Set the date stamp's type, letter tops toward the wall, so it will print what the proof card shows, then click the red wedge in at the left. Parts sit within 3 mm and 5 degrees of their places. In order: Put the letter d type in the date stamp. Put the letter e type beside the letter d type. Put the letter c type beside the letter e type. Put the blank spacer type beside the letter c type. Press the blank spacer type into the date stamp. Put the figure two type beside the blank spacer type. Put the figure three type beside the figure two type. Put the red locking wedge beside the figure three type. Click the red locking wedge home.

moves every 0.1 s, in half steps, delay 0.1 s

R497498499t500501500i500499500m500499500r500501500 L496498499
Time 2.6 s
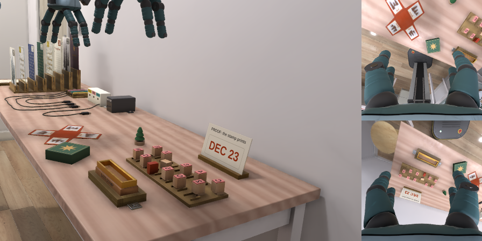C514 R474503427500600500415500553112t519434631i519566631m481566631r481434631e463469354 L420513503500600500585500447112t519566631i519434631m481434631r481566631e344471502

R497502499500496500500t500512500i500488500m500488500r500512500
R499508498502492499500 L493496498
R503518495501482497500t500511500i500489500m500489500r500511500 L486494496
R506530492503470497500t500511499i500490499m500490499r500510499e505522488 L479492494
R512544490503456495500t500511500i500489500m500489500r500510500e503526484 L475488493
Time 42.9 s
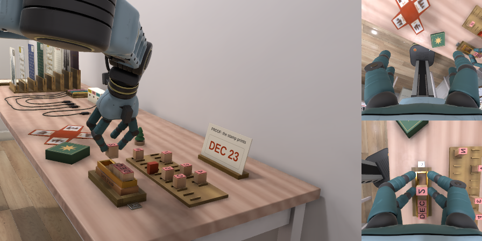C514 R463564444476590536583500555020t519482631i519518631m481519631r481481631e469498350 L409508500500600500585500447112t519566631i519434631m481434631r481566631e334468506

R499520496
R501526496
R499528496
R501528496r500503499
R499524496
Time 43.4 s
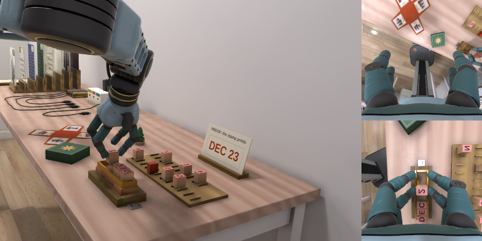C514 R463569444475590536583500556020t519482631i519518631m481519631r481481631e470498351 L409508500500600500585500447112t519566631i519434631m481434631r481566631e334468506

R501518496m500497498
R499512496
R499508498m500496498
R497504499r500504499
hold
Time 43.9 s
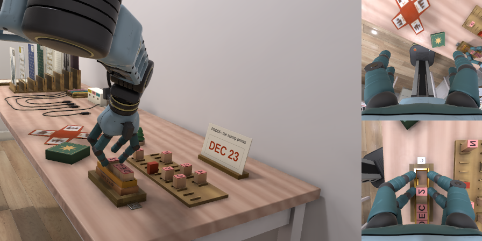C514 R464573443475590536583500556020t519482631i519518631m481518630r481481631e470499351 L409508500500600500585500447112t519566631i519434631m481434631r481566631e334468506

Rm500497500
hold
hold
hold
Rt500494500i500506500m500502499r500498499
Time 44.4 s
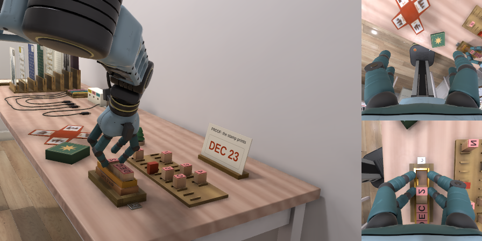C514 R464573443475590536583500556020t519482631i519518631m481519631r481481631e470499351 L409508500500600500585500447112t519566631i519434631m481434631r481566631e334468506

Rm500503499r500497499
Rm500504500r500496499
Rm500504500r500496500
hold
R497492499r500498501
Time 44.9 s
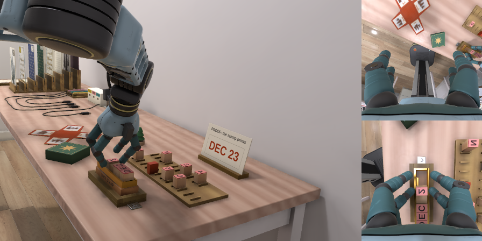C514 R464573443476590536583500556031t519476631i519524631m481523631r481477630e470499351 L409508500499600500585500447112t519566631i519434631m481434631r481566631e334468506

R497484499500502500500
R503474501500508500500
R508468504500518500500
R517468507500536500500
R526474511500554500500
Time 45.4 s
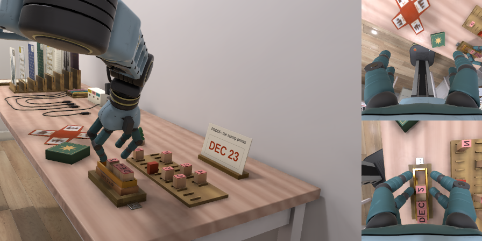C514 R465569444478590538586500551032t519476631i519524631m481524631r481476631e469498350 L409508500499600500585500447112t519566631i519434631m481434631r481566631e334468506

R538484515502576499500
R547492517501590497500
R552496517502602499500
R556498518500608500500
R558498517500612500500
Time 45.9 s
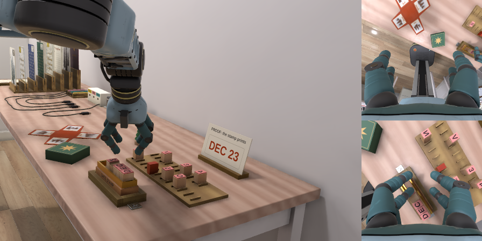C514 R474567447502590543600500494032t519476631i519524631m481524631r481476631e468497349 L409508500500600500585500447112t519566631i519434631m481434631r481566631e334468506

R559500515499616498500
R559502513501616497500
R559504513501616497500
R558508511501616497500e533540580
R556510510499616498500e531538591
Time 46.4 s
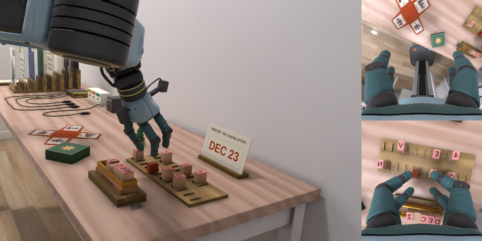C514 R488567450533590528564501423032t519476631i519524631m481524631r481476631e473502358 L409508500500600500585500447112t519566631i519434631m481434631r481566631e334468506

R556512510499616496500
R553512508497616497500
R549514510497616499500
R547514508499614498500
R542514508499610498500
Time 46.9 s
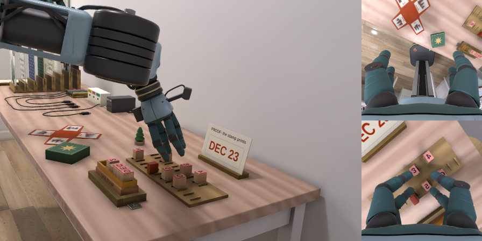C514 R500570451543590494485500401032t519476631i519524631m481524631r481476631e479510376 L409508500500600500585500447112t519566631i519434631m481434631r481566631e334468506

R540512508499606498500
R532510507497594499500
R527510506497580499500
R518506505497560499500
R511504503499540498500
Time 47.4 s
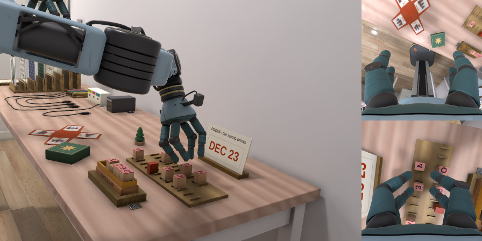C514 R508573452529590467425500434032t519476631i519524631m481524631r481476631e478515394 L409508500500600500585500447112t519566631i519434631m481434631r481566631e334468506

R504500501502522499500
R500498500502510499500
hold
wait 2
R498506501
R497516499
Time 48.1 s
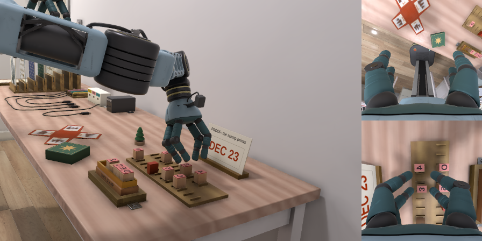C514 R509573452524590464417500445032t519476631i519524631m481524631r481476631e477516398 L409508500500600500585500447112t519566631i519434631m481434631r481566631e334468506

R497524499
R496524499
R496520499
R497514499t500505500i500495500m500496501r500505500
hold
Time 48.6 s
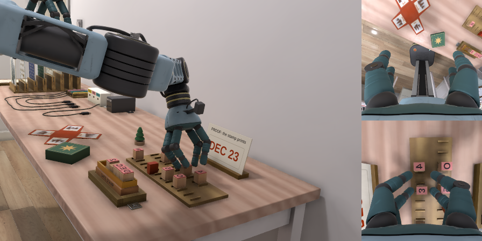C514 R509578453524590464417500445032t519476631i519524631m481524631r481476631e477518399 L409508500500600500585500447112t519566631i519434631m481434631r481566631e334468506

R497502499t500505500i500495500m500496500r500505500
Rt500503499i500496499m500496499r500504499
Rt500508497i500488496m500488496r500512496
R497490499499498498500t500501500i500499500m500498500r500501500
R496480499499494498500i500502501
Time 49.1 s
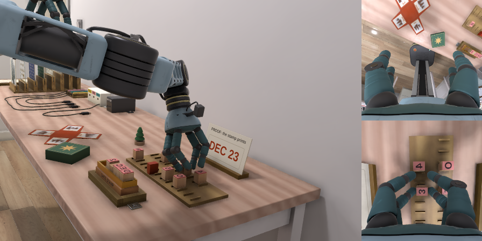C514 R509579453524590464417500445017t519483630i519516630m481519631r481482631e477518399 L409508500500600500585500447112t519566631i519434631m481434631r481566631e334468506

R489464497500482500500
R482450497500466500500
R474440496500446500500t500499500m500498500
R467436496500430500500
R458442494498414501500
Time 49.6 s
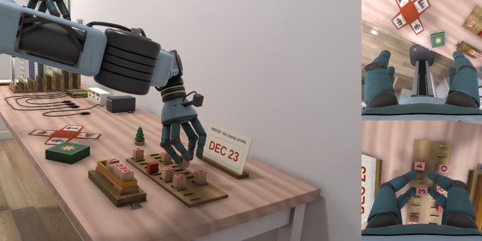C514 R507572452531590468427501432019t519482631i519518631m481519631r481481631e478515394 L409508500499600500585500447112t519566631i519434631m481434631r481566631e334468506

R455452495498404501500m500498500
R450470495498398501500r500502500
R446484496498394501500m500497499
R444494495498392501500
R442498497499392503500
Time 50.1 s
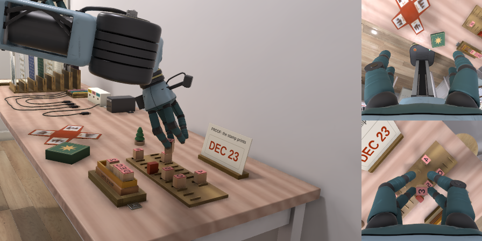C514 R499563452544589494487500401020t519482631i519518631m481519632r481481632e479510379 L409508500499600500585500447112t519566631i519434631m481434631r481566631e334468506

R442500495501392502500
R440502496501392502500r500503499
R437500495501390502500
R437502495501390502500
R437500493501390502500
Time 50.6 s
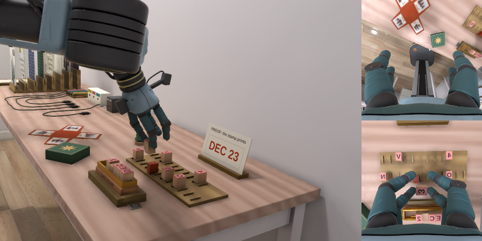C514 R487563452535590526561499421020t519482631i519518631m481518631r481481632e475504362 L409508500499600500585500447112t519566631i519434631m481434631r481566631e334468506

R437502493501392502500
R436502491501392502500r500503498
R436502491501392502500r500504498
R439500488501394502500
R441500487503400501500m500497499
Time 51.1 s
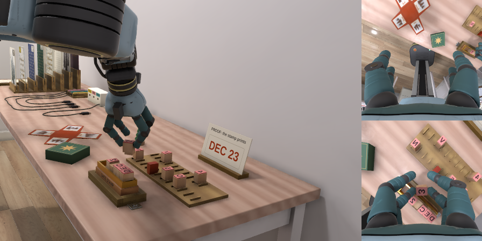C514 R473564451506590543599499487020t519482631i519518631m481519631r481481631e471499352 L409508500500600500585500447112t519566631i519434631m481434631r481566631e334468506

R448500489503412501500
R455500491501424502500
R466500492501442502500
R477500495500460500500
R486500496500478500500r500503500
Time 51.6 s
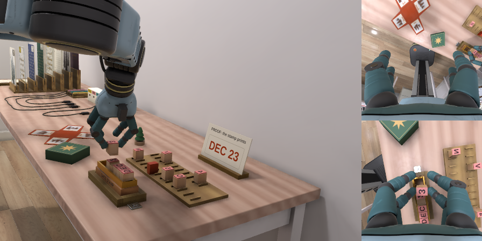C514 R462564448480590539588500547020t519482631i519518631m481519631r481482631e471499352 L409508500500600500585500447112t519566631i519434631m481434631r481566631e334468506

hold
hold
hold
R497504499m500496498
R497510499r500504499
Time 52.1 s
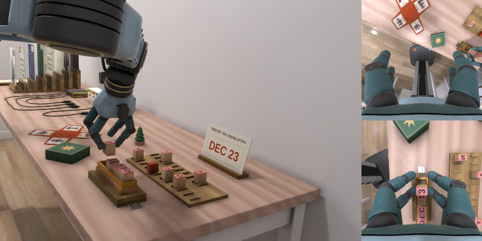C514 R460564448476590536583500556020t519482631i519518631m481519631r481481631e471499353 L409508500500600500585500447112t519566631i519434631m481434631r481566631e334468506

R497520497
R499526496
R501528496m500496499
R501528496
R499524496
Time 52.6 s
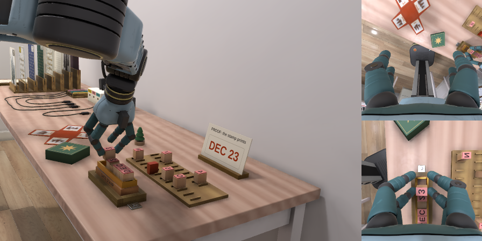C514 R461569447476590536583500556020t519482631i519518631m481518630r481481631e471500353 L409508500500600500585500447112t519566631i519434631m481434631r481566631e334468506

R499520496m500496500
R499512498500500500500
R499508498
hold
hold
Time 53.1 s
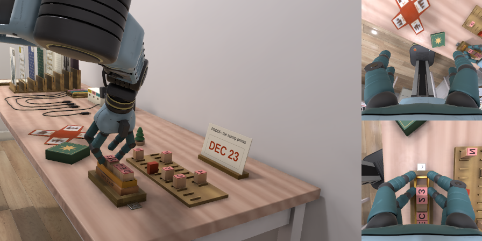C514 R461573447476590536583500556020t519482631i519518631m481518631r481481631e472500354 L409508500500600500585500447112t519566631i519434631m481434631r481566631e334468506

Rr500505498
hold
hold
hold
Rt500495500i500505500m500501499r500499499
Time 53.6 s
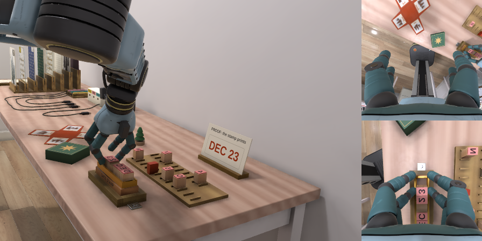C514 R461573447476590536583500556020t519482631i519518631m481519632r481482631e472500354 L409508500500600500585500447112t519566631i519434631m481434631r481566631e334468506

Rt500494500i500506500m500503498r500497499
Rm500504498r500496499
Rm500504499r500496500
Rm500503501r500497501
R496492499r500498501
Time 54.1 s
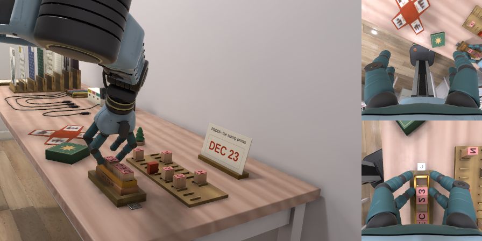C514 R461573447476590536583500556031t519476631i519523631m481522630r481478630e472500354 L409508500500600500585500447112t519566631i519434631m481434631r481566631e334468506

R497486499
R500474500
R506468505
R521468514
R539474523
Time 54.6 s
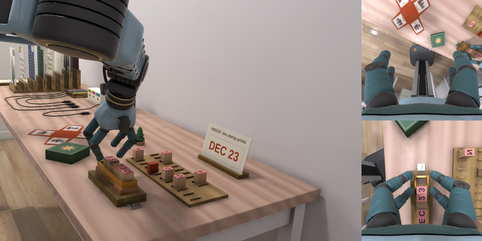C514 R461570447476590536583500556032t519476631i519524631m481524631r481476631e471500353 L409508500500600500585500447112t519566631i519434631m481434631r481566631e334468506

R561486535
R578500542500502500500
R586518546
R584530547
R568536537
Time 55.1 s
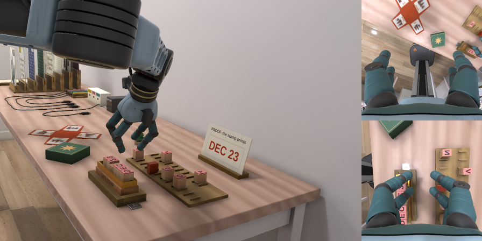C514 R474568454475590536583501555032t519476631i519524631m481524631r481476631e475504360 L409508500500600500585500447112t519566631i519434631m481434631r481566631e334468506

R548532527
R528520514
hold
R503502501
hold
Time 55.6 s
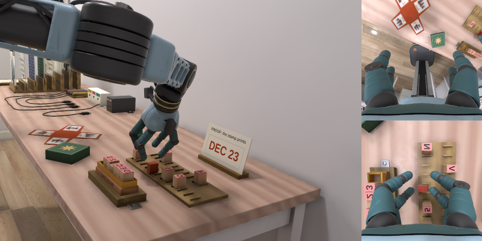C514 R485573460475590536583501555032t519476631i519524631m481524631r481476631e477509368 L409508500500600500585500447112t519566631i519434631m481434631r481566631e334468506

hold
R498508501500502500500
R498516501
R497524499
R497526499
R497522499
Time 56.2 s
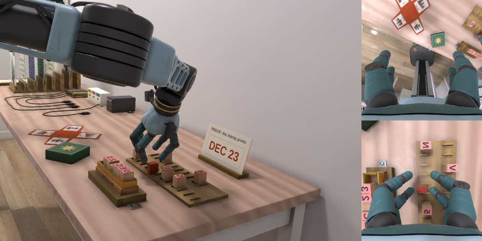C514 R485577460476590536584501554032t519476631i519524631m481524631r481476631e477510368 L409508500500600500585500447112t519566631i519434631m481434631r481566631e334468506

R497514499
R497508499
hold
hold
Rt500505500i500495500m500495500r500505500
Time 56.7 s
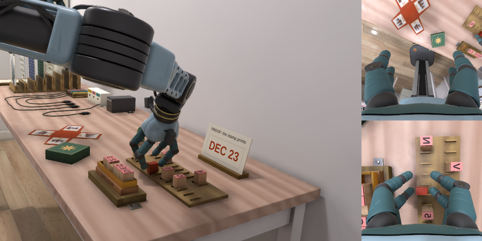C514 R485579460476590537584500554032t519476631i519524631m481524631r481476631e477510369 L409508500500600500585500447112t519566631i519434631m481434631r481566631e334468506

hold
Ri500495500m500495500
Rt500503499i500495499m500495499r500505499
Rt500509497i500486495m500486495r500514495
Rt500514495i500479491m500479491r500521491
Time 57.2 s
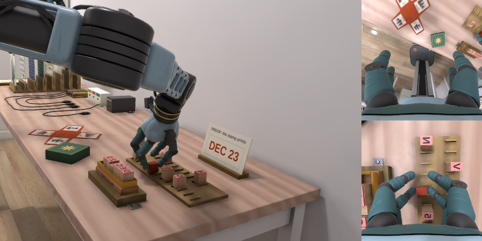C514 R485580460476590537584500554021t519481631i519519631m481519631r481481631e477510369 L409508500500600500585500447112t519566631i519434631m481434631r481566631e334468506

R497496499t500510497i500485494m500482493r500518493
R497490499t500494503i500510504m500501501r500499501
R494480500
R482464495t500492503m500501501r500499501
R463450489
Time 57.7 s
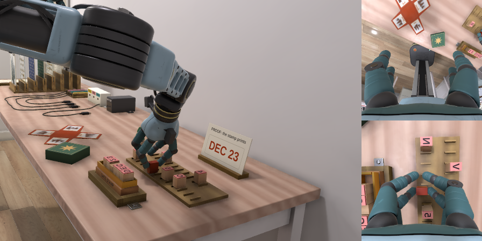C514 R485578460476590537584500554014t519484631i519514630m481519631r481481631e477509368 L409508500499600500585500447112t519566631i519434631m481434631r481566631e334468506

R435438479
R409434470
R392440465500498500500r500501500
R390452463
R406476469
